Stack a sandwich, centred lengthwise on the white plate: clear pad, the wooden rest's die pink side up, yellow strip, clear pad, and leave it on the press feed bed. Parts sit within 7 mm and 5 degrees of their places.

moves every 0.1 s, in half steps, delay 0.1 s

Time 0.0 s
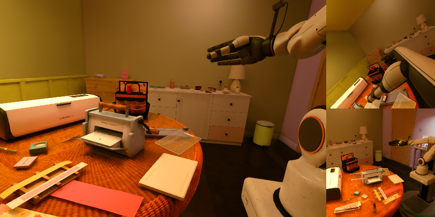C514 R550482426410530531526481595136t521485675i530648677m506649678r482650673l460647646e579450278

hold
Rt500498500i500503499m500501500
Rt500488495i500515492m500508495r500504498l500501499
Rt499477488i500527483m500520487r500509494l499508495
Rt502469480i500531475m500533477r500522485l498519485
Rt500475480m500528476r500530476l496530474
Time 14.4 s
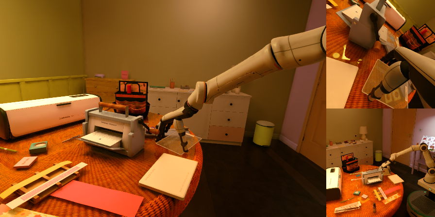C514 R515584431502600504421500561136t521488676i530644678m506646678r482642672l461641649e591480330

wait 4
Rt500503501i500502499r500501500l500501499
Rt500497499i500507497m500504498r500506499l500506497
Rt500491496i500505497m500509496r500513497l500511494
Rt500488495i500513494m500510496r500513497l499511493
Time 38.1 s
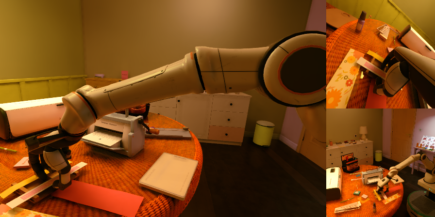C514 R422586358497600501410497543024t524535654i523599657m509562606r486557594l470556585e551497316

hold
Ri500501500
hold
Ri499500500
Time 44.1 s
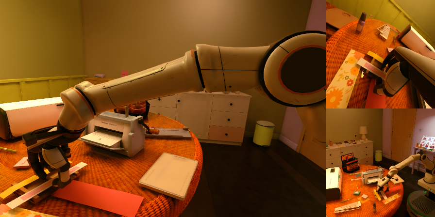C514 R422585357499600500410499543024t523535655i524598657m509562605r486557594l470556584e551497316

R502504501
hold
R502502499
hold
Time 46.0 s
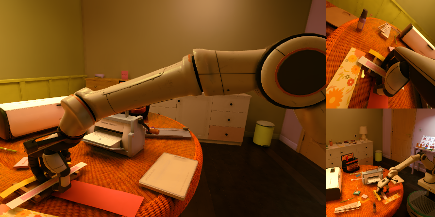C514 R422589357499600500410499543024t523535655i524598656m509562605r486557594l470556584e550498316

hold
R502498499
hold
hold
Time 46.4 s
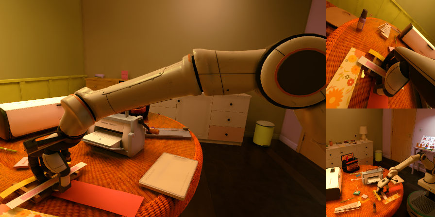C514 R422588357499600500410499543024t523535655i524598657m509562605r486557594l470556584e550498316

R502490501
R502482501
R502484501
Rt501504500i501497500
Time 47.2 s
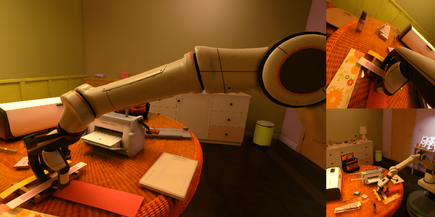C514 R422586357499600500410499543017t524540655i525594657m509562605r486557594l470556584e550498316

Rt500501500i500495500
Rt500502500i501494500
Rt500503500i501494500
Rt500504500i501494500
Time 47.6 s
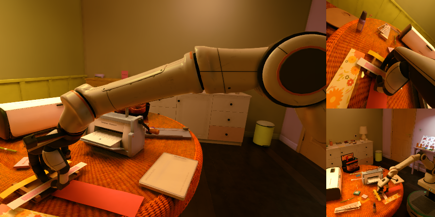C514 R422586357499600500410499543012t524541655i525589657m509562605r486557594l470556584e550498316

Rt500504500i500498500
Rt500501499i500498498m500500499r500500499
Rt500502498i500496497m500500496r500500496l500500496
Rm500500495l501500496
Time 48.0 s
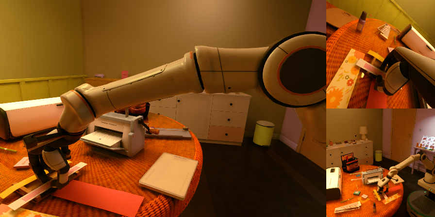C514 R422586357499600500410499543010t524543655i525587658m509562605r486557594l470556584e550498316

Rt501504499i501495499m500500495r500500496
Rm500500495r500500496l501501496
hold
Rm500500496r500501496l500501497
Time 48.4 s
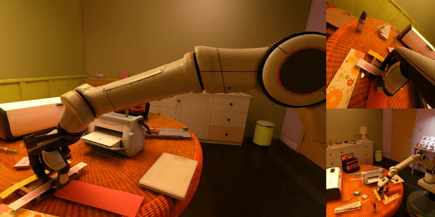C514 R422586357499600500410499543010t524542655i525586657m509562600r486557589l470556581e550498316

hold
hold
Rm500501499r499502498l500501499
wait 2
Rt500506498i500495498m500500501r500500501l501499501
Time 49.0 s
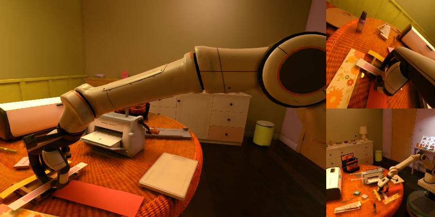C514 R422586357499600500410499543010t524542655i526585657m509562595r486559584l469558576e550498316

R500496500m500500502r500499502
R500492500m500499503l501499502
R502488499t501505498r500500502
R503480497m500500502l501500502
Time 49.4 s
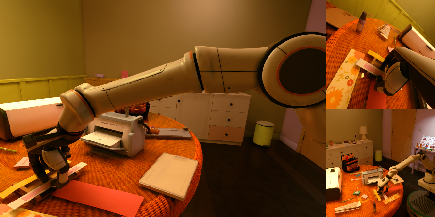C514 R422586357499600500410499543010t524542655i525586658m509562597r486558586l470557578e550498316

R505470495
R510462493r500500501
R519458493
R533460495501498498500
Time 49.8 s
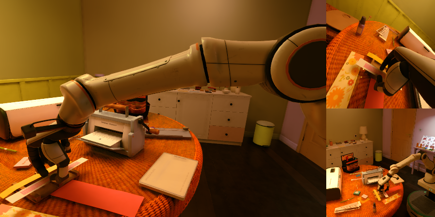C514 R424579356499600500410499543010t524542655i525585658m509562598r486559587l470557579e552496315

R548468501
R562480509
R574490517
R584494520
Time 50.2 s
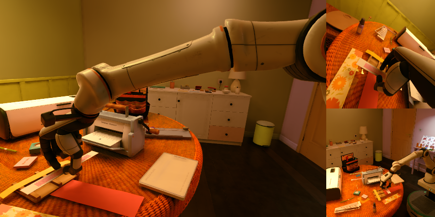C514 R435574357499600501410499543010t524542655i525585658m509562598r486559588l470557579e561488314

R585496522498498499500
R585498522
R587498523501498498500
R587498523
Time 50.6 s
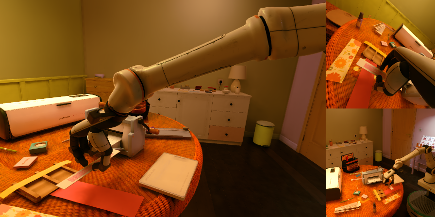C514 R453574361499600500409499542010t524542655i525585658m509562598r486559588l470557579e575480313

R587498523
R585498524499498498500
R585498524
R585498524
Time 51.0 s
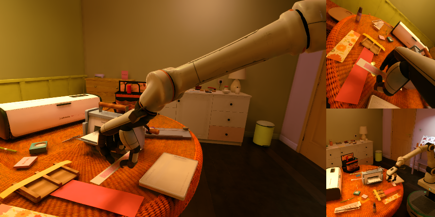C514 R472574366498600501409498541010t524542655i525585658m509562598r486559588l470557579e588475310

R587498525
R586498527
R584498526
R584498526
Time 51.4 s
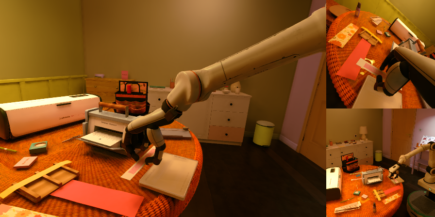C514 R488574371498600500409498541010t524542655i525585658m509562598r486559588l470557579e599472306

R582498526501498498500
R574500523
R563500520
R544500515
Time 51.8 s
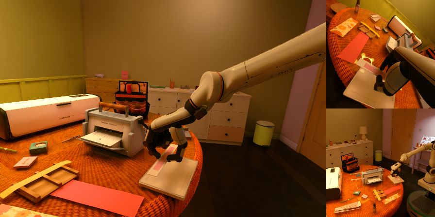C514 R507574376498600501408498540010t524542655i525585658m509562598r486559588l470557579e608471301

R526498510
R513500506
hold
hold
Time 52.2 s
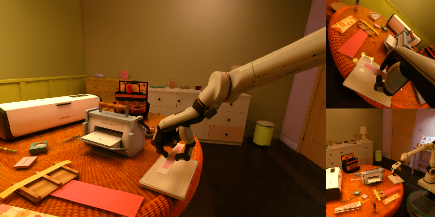C514 R512574378499600501408499540010t524542655i525585658m509562598r486559588l470557579e610471299

hold
R501504498
R502510499
R502520499500502500500
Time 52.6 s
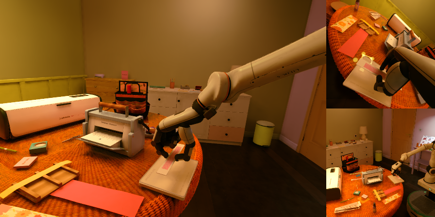C514 R512574378499600501408499540010t524542655i525585658m509562598r486559588l470557579e609471300

R501528498
R501530496500502500500
R501528498500502500500
R501524498
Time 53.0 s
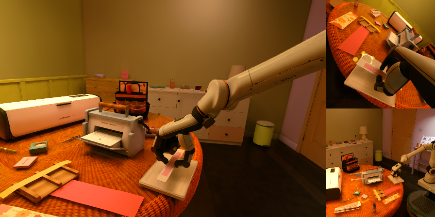C514 R512580378500600500409500541010t524542655i525585658m509562598r486559588l470557579e608471301

R500520500
R502514501
R502508501
R501504498
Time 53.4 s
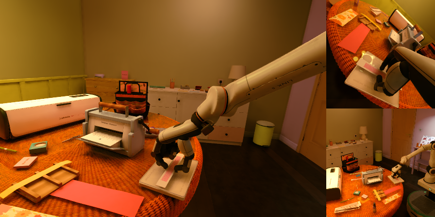C514 R512585378500600500409500541010t524542655i525585658m509562598r486559588l470557579e606471303

R501500498
hold
hold
R500500500t500505498i501495497
R500502500
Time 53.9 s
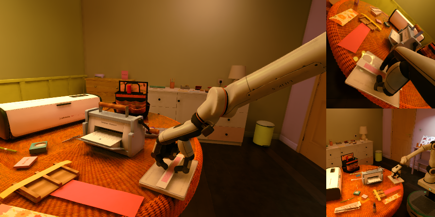C514 R512585378500600500409500541010t524542655i525585658m509562598r486559588l470557579e606471303

R500506500r500500499l500500499
R502506499m500500499
R502506499r500500498l500500498
R500506500m500500498
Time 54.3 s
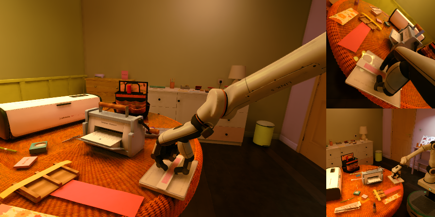C514 R512586378500600500409500541010t524542655i525586657m509562597r486558587l470557579e606471303

R500506500m500500498r500501498
R501498498i501496499l501501499
Rm500500498r499501498
hold
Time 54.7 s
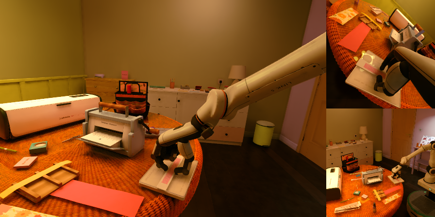C514 R512586378500600500409499541010t524542655i525585657m509562595r486559585l470558577e606471303

Rl500500499
hold
hold
R500498500
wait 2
R502498501t500504499i500497499
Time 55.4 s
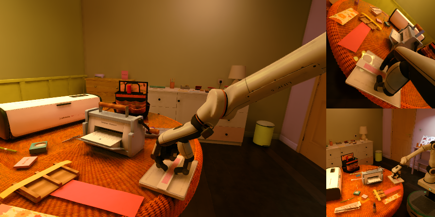C514 R512586378500600500409500541010t524542655i526585657m509562594r485559584l469558576e606471303

Rt500501500i500499500
Rt500499500i500501500
Rt500498500
Rt500497500i500503500
Rt500497500i500503500
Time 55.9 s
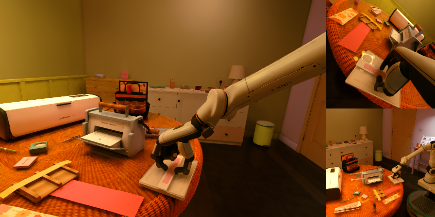C514 R512586378500600500409500541012t524541655i525586657m509562594r485559584l469558576e606471303

Rt500494500i499507500m500500502r500499502l500499501
Rt499490499i498511499m500500506r500500503l500499502
Rt500492499m500500508r500501505l500500504
Rt500497499i499505499m500500508r500501505l500501504
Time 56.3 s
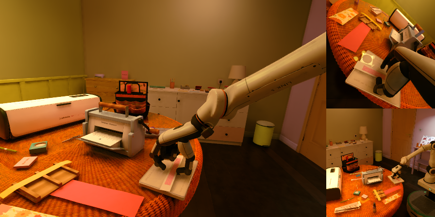C514 R512586378500600500409500541025t523533655i524596657m509562598r486559586l469557578e606471303

Rt500501500r500500503l500501504
Rm500500503r500500503l501500502
Rr500499502l501499502
Rr500499502
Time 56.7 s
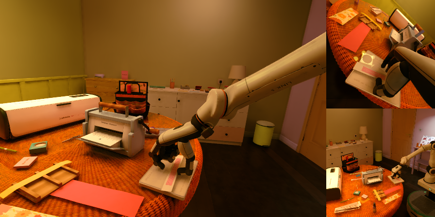C514 R512586378500600500409500541027t523532655i524598656m509562605r486559591l469557582e606471303

Rr500499502
Rr500499502l501499501
hold
Rr500499501l501499501
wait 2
R498498501499504502500
R495498503499506502500
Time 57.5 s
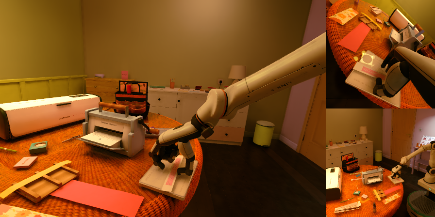C514 R512586378500600500409499542027t523532655i524598656m509562605r486557594l470556584e606471303

R495498503501510502500
R495498505501512502500
R495498505501510502500
R495498505502508501500
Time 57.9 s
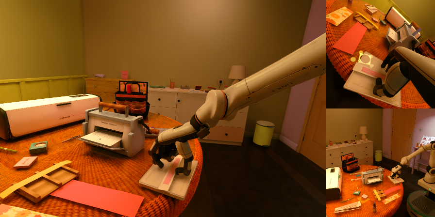C514 R511586379498600501412498548027t523532655i524598656m509562605r486557594l470556584e606471303

hold
hold
hold
R498500501
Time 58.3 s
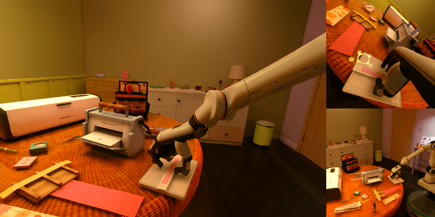C514 R510586379498600501414497551027t523532655i524598656m509562605r486557594l470556584e606471303

hold
R498498501
hold
hold
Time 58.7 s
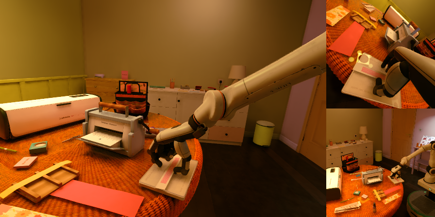C514 R510586380498600502414497550027t523532655i524598656m509562605r486557594l470556584e605471303

hold
hold
R501502498
R501504498
hold
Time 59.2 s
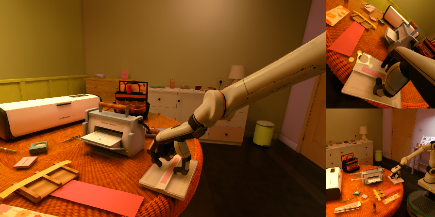C514 R510586380498600502414497550027t523532655i524598656m509562605r486557594l470556584e605471303

R502502501
R500498500
R500498500
hold
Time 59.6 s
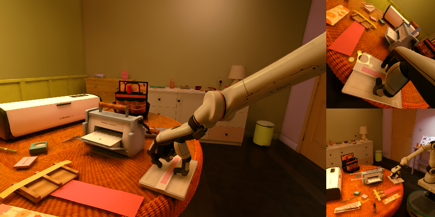C514 R510587379498600501414497550026t523532654i524598656m509562605r486557594l470556584e605471304

hold
hold
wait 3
R502498499
R504498499
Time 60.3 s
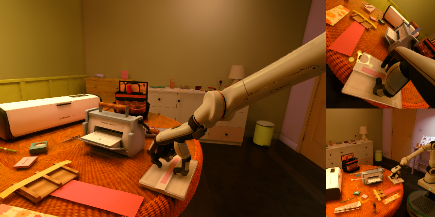C514 R510586379498600502414497550026t523532655i524598656m509562605r486557594l470556584e605471304

R505498497
R505498497
hold
hold
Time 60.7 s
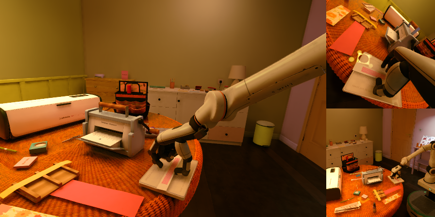C514 R510586379498600502414497550026t523532655i524598656m509562605r486557594l470556584e606471303

hold
R502498499t501508500i501495500
R505498497499498502500t501514500i501489500
R505496497499496502500t501513500i501488500
R505496497500494500500t500509500i501490500
R505496497500494500500i500495500
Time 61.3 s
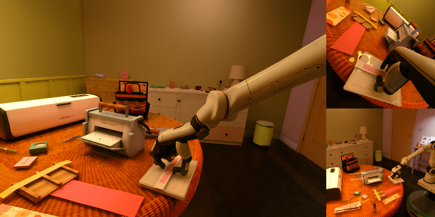C514 R511586379497600501413497550013t524542655i524591656m509562605r486557594l470556584e606471302

R505498495t500503500i500497500
R505498495499496502500t500495499i500497499r500500499
R505500495499494502500t501499498i501495498m500500496r500500496l500500497
R505500497500494500500t500502500i500500501m500500501r500500501l500500501
